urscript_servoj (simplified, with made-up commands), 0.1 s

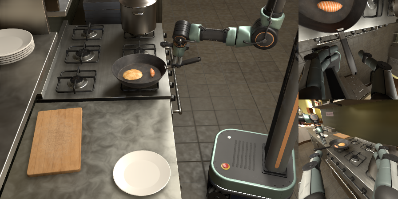R joints 2 40 63 129 -79 -24, 486 -352 289, 46 88 -13, 89 -45 10, 126, tips 0 -75 146, 12 74 147, -12 74 147. L joints -1 -5 90 26 -80 94, 449 86 134, 16 -51 -85, 8 -85 52, 50, tips 0 34 146, 12 -33 147, -12 -33 147. Torso joints 889. Camera 194 1445 974, 22 -75 -62, -96 -27 -1
right: servoj([0.0290, 0.7052, 1.0942, 2.2547, -1.3788, -0.4122])
right: rq_move(0)
right: set_thumb([0.000, -0.075, 0.146])
right: set_index([0.012, 0.074, 0.147])
right: set_middle([-0.012, 0.074, 0.147])
left: servoj([-0.0170, -0.0881, 1.5738, 0.4561, -1.3965, 1.6386])
left: rq_move(154)
left: set_thumb([0.000, 0.034, 0.146])
left: set_index([0.012, -0.033, 0.147])
left: set_middle([-0.012, -0.033, 0.147])
set_torso([0.889])

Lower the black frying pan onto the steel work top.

right: servoj([0.0284, 0.7050, 1.0959, 2.2547, -1.3779, -0.4117])
left: servoj([-0.0175, -0.1043, 1.5677, 0.4353, -1.3884, 1.6335])
left: rq_move(155)
